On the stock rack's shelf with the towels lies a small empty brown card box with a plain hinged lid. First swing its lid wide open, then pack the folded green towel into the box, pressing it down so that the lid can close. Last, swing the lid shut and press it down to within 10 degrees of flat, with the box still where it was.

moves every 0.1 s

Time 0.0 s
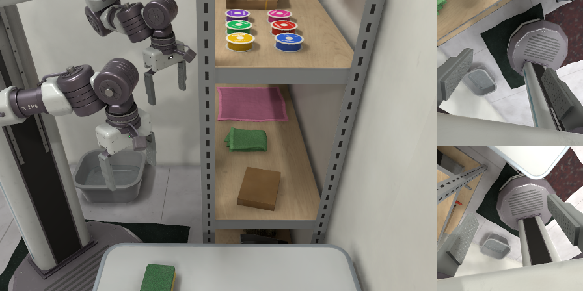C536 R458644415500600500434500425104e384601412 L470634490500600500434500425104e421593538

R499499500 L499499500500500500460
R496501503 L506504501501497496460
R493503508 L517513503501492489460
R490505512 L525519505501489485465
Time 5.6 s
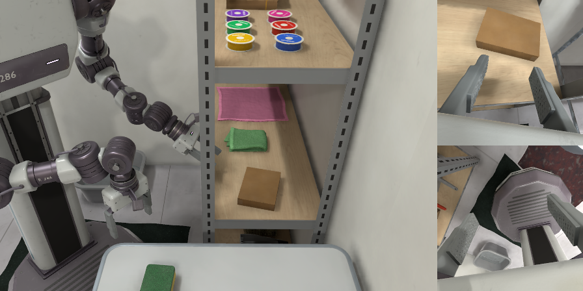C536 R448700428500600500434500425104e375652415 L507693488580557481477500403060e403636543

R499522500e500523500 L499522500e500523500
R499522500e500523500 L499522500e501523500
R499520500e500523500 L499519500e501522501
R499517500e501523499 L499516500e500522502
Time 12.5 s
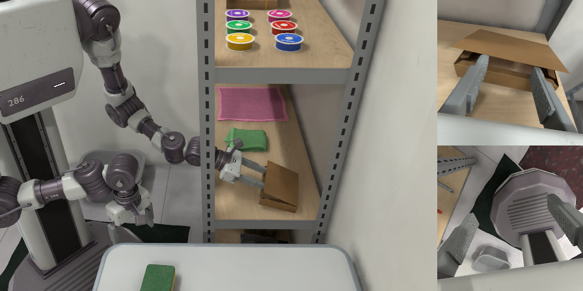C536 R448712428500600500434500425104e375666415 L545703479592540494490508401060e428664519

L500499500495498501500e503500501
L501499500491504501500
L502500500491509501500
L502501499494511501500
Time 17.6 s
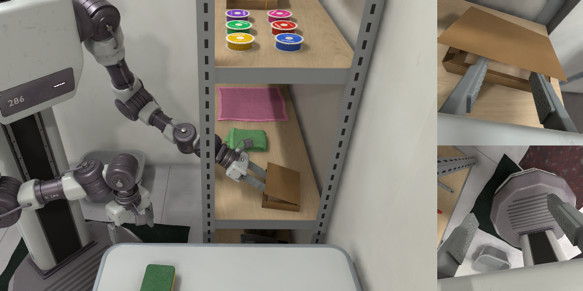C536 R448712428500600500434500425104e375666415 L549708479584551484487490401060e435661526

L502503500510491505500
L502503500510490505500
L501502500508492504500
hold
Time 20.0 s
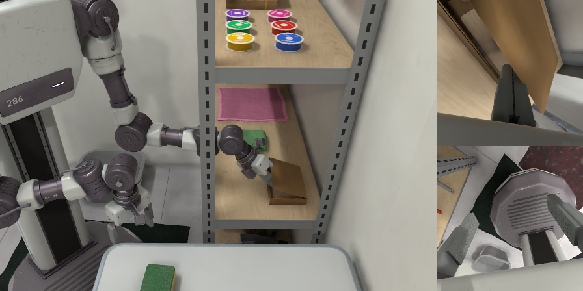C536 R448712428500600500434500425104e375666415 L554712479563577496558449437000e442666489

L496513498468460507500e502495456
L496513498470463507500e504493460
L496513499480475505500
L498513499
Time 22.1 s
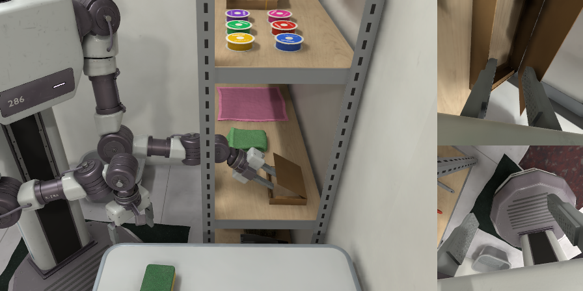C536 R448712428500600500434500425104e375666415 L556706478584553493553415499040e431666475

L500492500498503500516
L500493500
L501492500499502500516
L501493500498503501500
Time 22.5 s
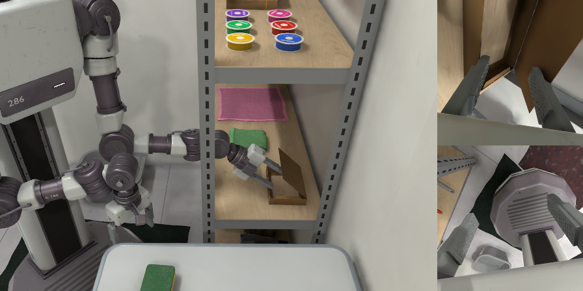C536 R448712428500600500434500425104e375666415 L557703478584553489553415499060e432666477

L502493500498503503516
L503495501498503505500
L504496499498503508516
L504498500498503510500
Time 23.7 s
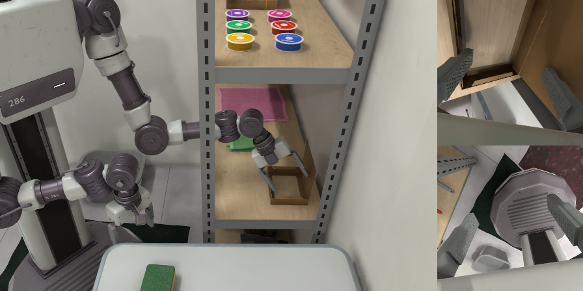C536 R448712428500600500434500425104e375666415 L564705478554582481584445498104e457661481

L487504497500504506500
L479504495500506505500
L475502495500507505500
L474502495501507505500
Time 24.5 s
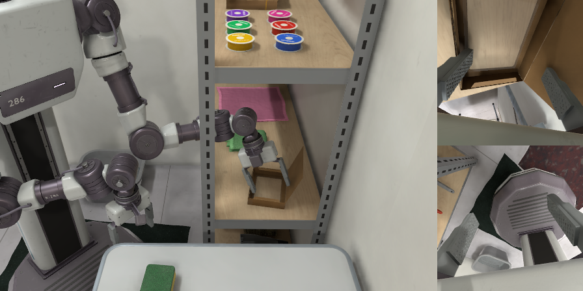C536 R448712428500600500434500425104e375666415 L547708474537589476589458483104e453662474

L481503496501505505500
L489502497501503505500
L495503498501501505500
L499502500501500505500
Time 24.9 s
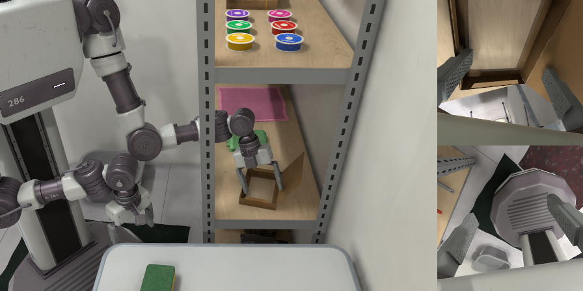C536 R448712428500600500434500425104e375666415 L543709473530592475591464478104e452662473

L499502500501500505500
L500501500
hold
hold
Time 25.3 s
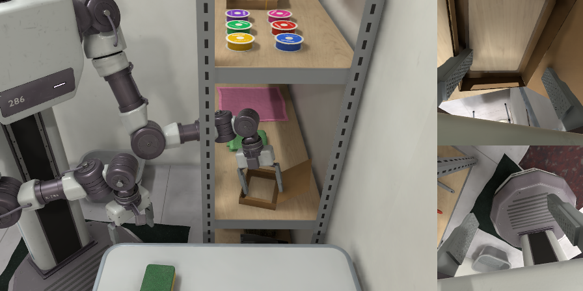C536 R448712428500600500434500425104e375666415 L543710473526594476592469478104e454661475

hold
L499482500500500500486
L499467501
L499460507501500500500
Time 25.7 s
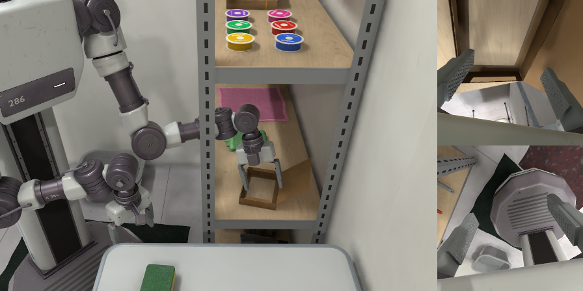C536 R448712428500600500434500425104e375666415 L543704473526594476592469478097e455660472

L497468516502499502500
L495480531505498503500
L494491544507497505500e512500518
L491500554509496506500e510502527
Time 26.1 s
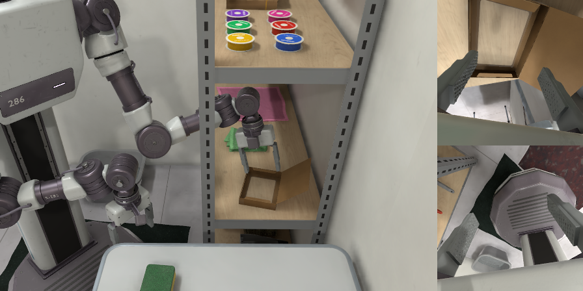C536 R448712428500600500434500425104e375666415 L541696484523596482594473478090e459659474

L492501559509496506500
L490502560510496506500
L490502561510496506500
L490502560510495506500
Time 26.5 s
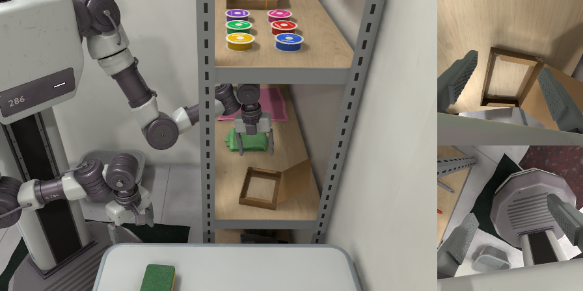C536 R448712428500600500434500425104e375666415 L538697507515599495597484481090e462660487

L491501559509495506500
L491501559510496506500
L491501559510496505500
L490501560510496505500
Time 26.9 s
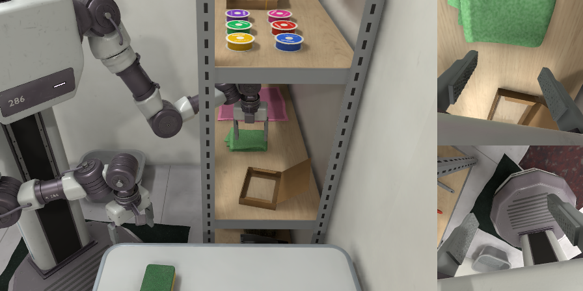C536 R448712428500600500434500425104e375666415 L535698530507599509599494485090e463659502

L491501555509496505500
L494500537506498504500
L497499515
hold
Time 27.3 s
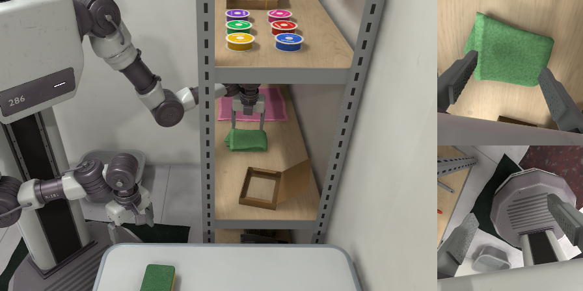C536 R448712428500600500434500425104e375666415 L533699546501599517599500489090e463658513

hold
hold
L500513500
L501526500
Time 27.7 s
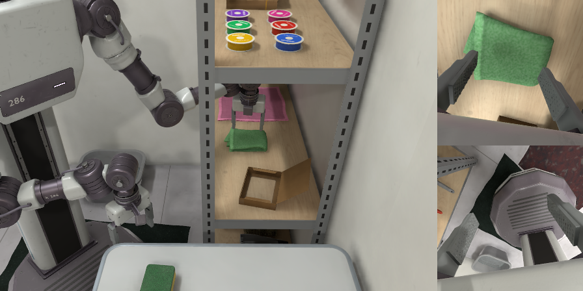C536 R448712428500600500434500425104e375666415 L533700545502598517599500489090e463658513

L500530500
L500524500500499499500
L499519499
L499515499
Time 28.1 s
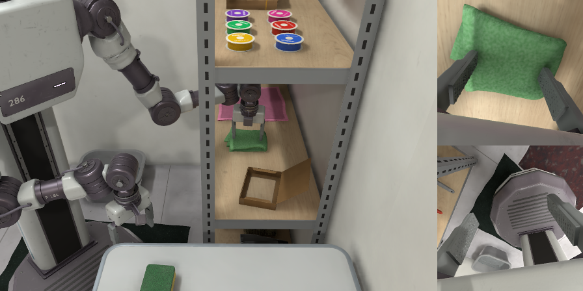C536 R448712428500600500434500425104e375666415 L533711545502598517599500489090e460658516

L499508500
L499503500500500500490
L499502500
L499503500500500500490
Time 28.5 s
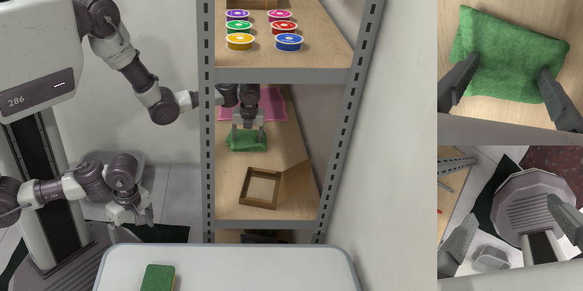C536 R448712428500600500434500425104e375666415 L533713545502598517599500489082e460658517

L499503500500500500490
L499502500500500500490
L499503500500501500490
L499503500500501499490
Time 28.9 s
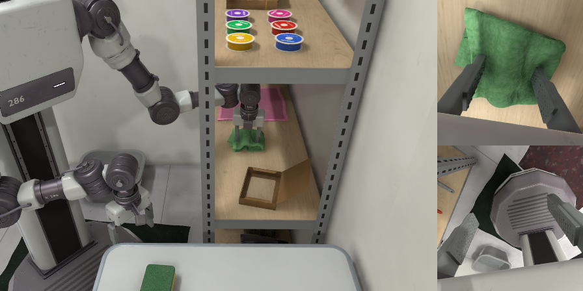C536 R448712428500600500434500425104e375666415 L533714545502598518599500489064e460658517

L499503500500500500490
L499503500500500500490
L499503501500500500490
L498503501500500500490
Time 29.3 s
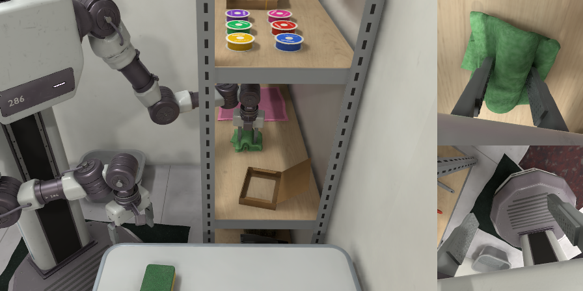C536 R448712428500600500434500425104e375666415 L534715545502598518599500489044e460658517

L498503501500500500490
L499503500500500500490
L499502500500500500490
hold
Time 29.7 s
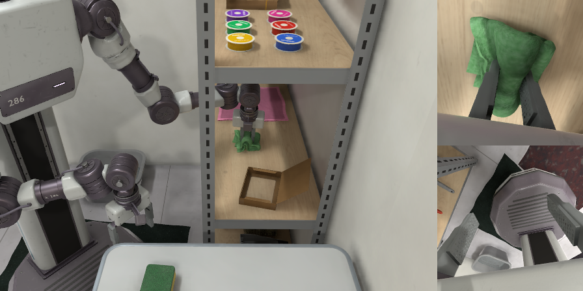C536 R448712428500600500434500425104e375666415 L534715546502598518599500489027e460658517

hold
L498501500499500500490
L498502500499500500490
L499502500500500500490
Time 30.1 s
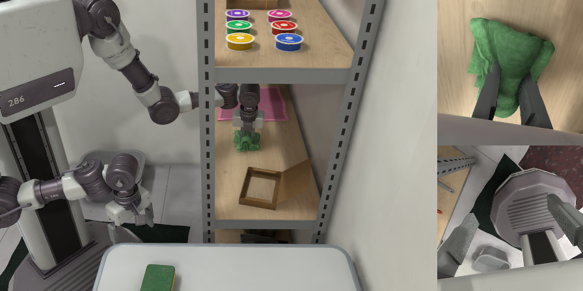C536 R448712428500600500434500425104e375666415 L533715546502599517599500489023e460658517

hold
hold
hold
L498501500500500500490
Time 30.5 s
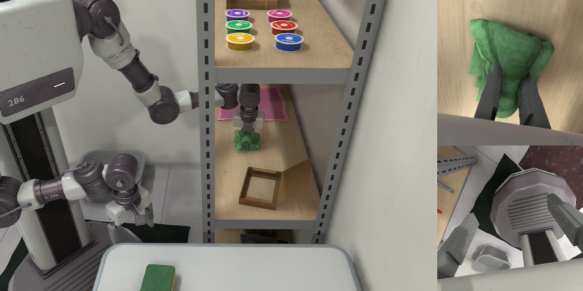C536 R448712428500600500434500425104e375666415 L534716546502598518599500489021e460658517

L498501500500500500490
L498501500500500500490
L499501500
L499495500
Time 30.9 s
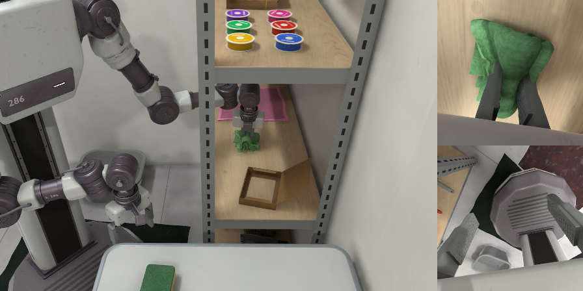C536 R448712428500600500434500425104e375666415 L533716546502598518599500489020e460658517

L499484500
L499475500
L499469500
L498468499
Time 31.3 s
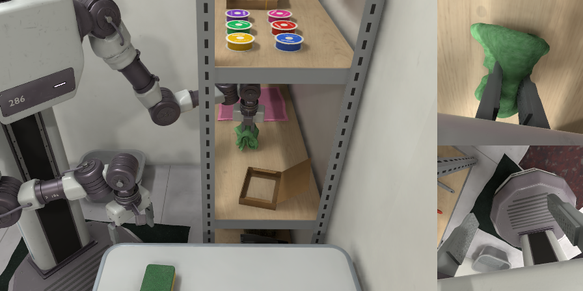C536 R448712428500600500434500425104e375666415 L533708546502598518599500489020e461658515

L499468499e511497492
L499475500
hold
hold
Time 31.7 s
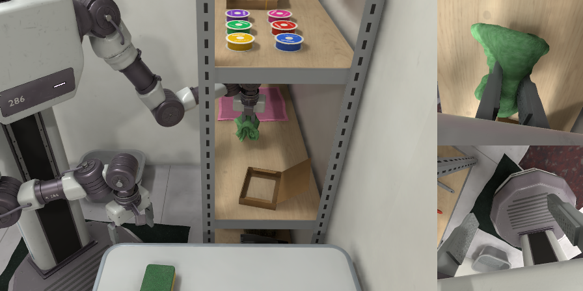C536 R448712428500600500434500425104e375666415 L533699546502598518599500489020e464657513

L499498500
L499498500
hold
hold
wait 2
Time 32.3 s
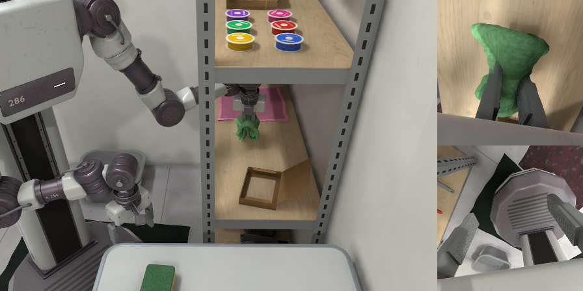C536 R448712428500600500434500425104e375666415 L533699546502598518599500489020e464657513

hold
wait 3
L502499483500514500500
L506498466500528500500
L508498454500536500500
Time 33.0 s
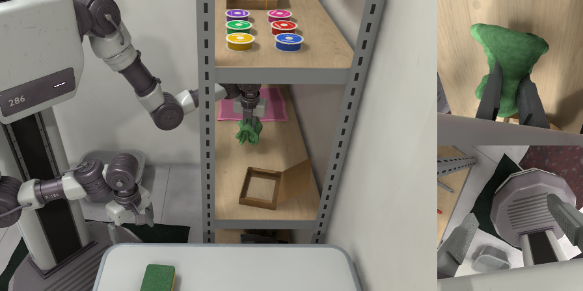C536 R448712428500600500434500425104e375666415 L535698537506598517594500467019e463658509

L508498454500537500500
L508498455499537500500
L508498455499537500500
L507498455499537500500e505499470
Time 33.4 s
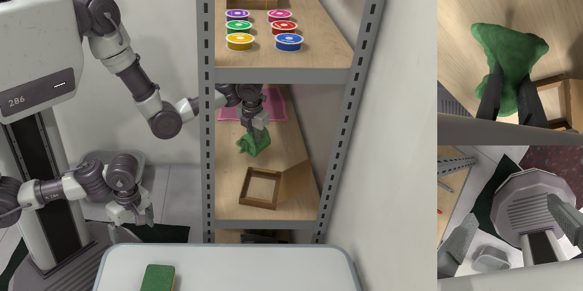C536 R448712428500600500434500425104e375666415 L538698520513598512568500427019e463660499

L507499453500538500500e506498470
L507498454500538500500
L507498454500537500500
L506498454499537500500
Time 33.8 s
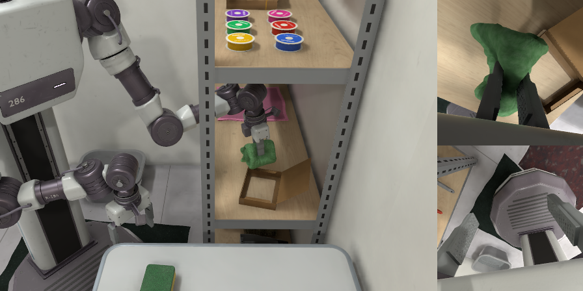C536 R448712428500600500434500425104e375666415 L542698502517598505525500403019e465659488

L506498454500538500500
L505500456500536500500
L503504459500531500500
L499512465499521500500
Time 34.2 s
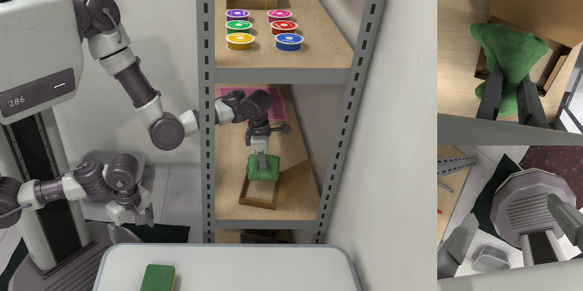C536 R448712428500600500434500425104e375666415 L544699485517599497482500402019e467657480

L497517474
L496513486
L497506495
hold
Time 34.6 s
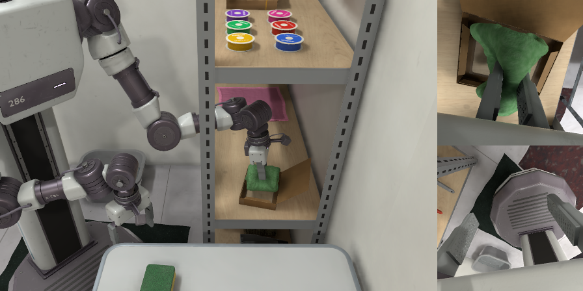C536 R448712428500600500434500425104e375666415 L543704480517598496479500402019e465658482

L499499500500502500500
hold
hold
L499499500500502500500
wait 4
L497507500500503500500
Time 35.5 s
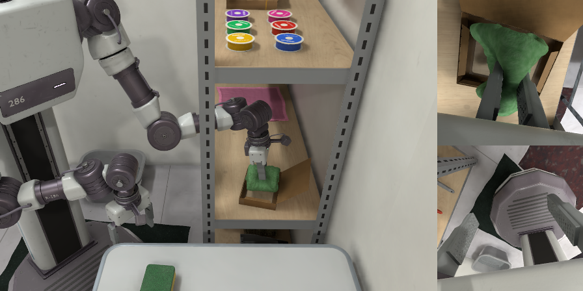C536 R448712428500600500434500425104e375666415 L543704480517599496478500402019e465658482

L496516501
L496521501500503499500
L498519501
L498517500
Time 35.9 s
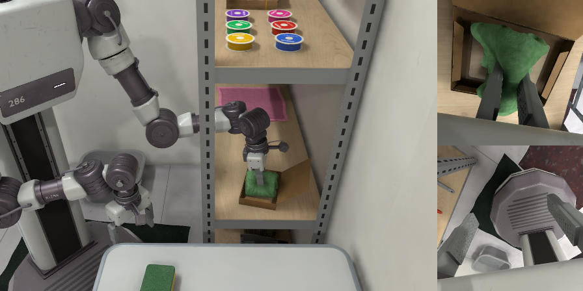C536 R448712428500600500434500425104e375666415 L542711480517598496476500403019e463660488

L498516500500500500513e502499520
L499509500
L499502500500501500516
hold
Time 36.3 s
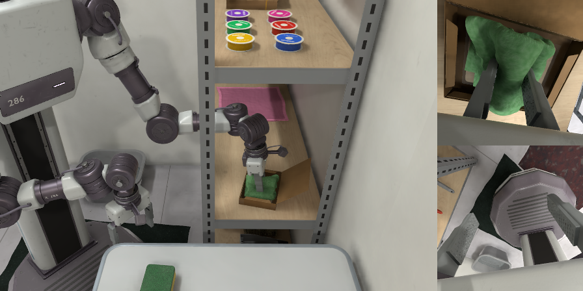C536 R448712428500600500434500425104e375666415 L542714480517598496477501403036e464660493

L498498499500500500520
L498498500
L498498500499500500518
L499498500
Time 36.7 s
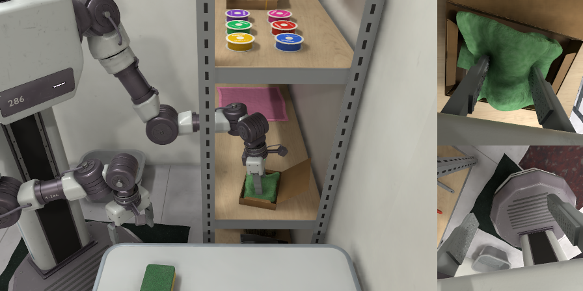C536 R448712428500600500434500425104e375666415 L542714480517598496476500403060e463660492

L499498500500500500521
L498498500
L498498500500500501516
L498498500
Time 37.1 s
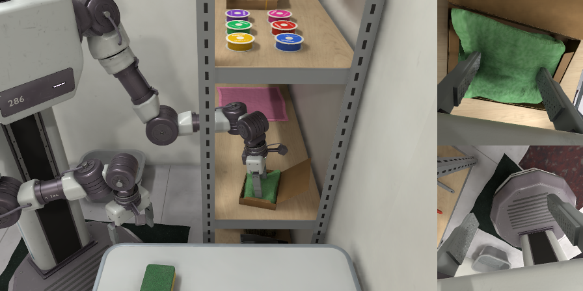C536 R448712428500600500434500425104e375666415 L542712480517598496476500403085e464660491

L498498500
hold
hold
hold
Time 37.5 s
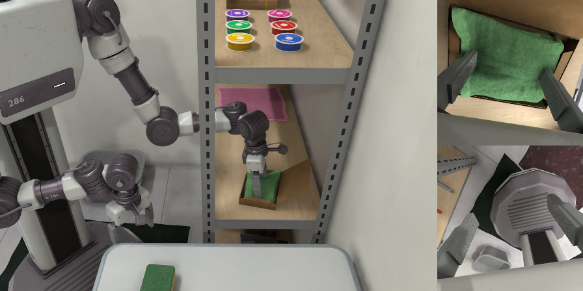C536 R448712428500600500434500425104e375666415 L542712480517598496476500403093e464660490

L498489500500499500500
L500480500
L507478499500499500500
L515485499501499500500
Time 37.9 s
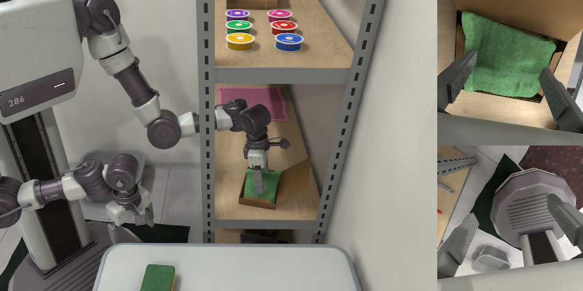C536 R448712428500600500434500425104e375666415 L543706480517598496477500403093e465659485

L522493499
L523499498
L516507499
L508512499
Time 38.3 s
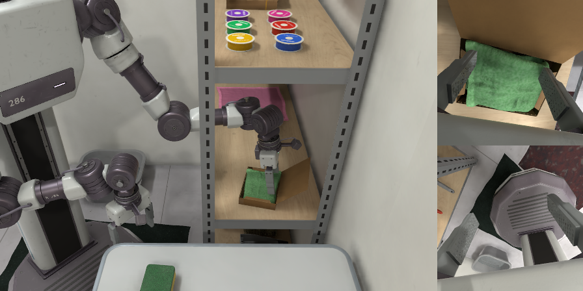C536 R448712428500600500434500425104e375666415 L551707479517599497478501403093e473655490

L502516500
L500516500
L499511500
hold
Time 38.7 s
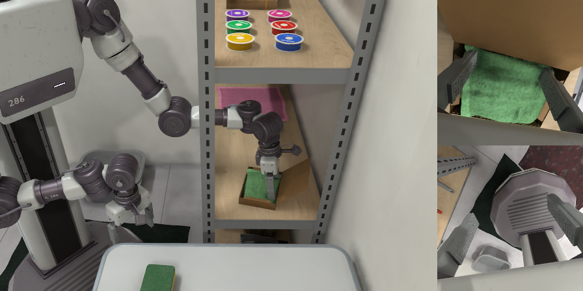C536 R448712428500600500434500425104e375666415 L552712479517599497478501403093e473655495

hold
hold
hold
L498486499
L498473499500499500511
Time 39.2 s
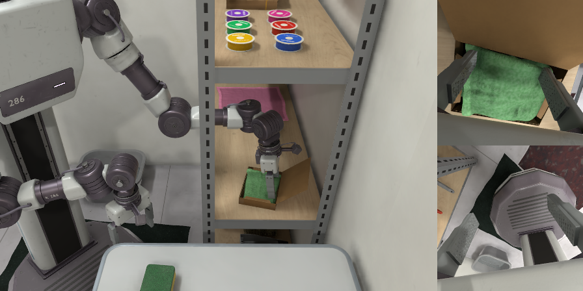C536 R448712428500600500434500425104e375666415 L552710479517598496478500403093e473655494

L499469499500497500500
L500474500499493500500
L501478499497483500500
L502480499495473501500
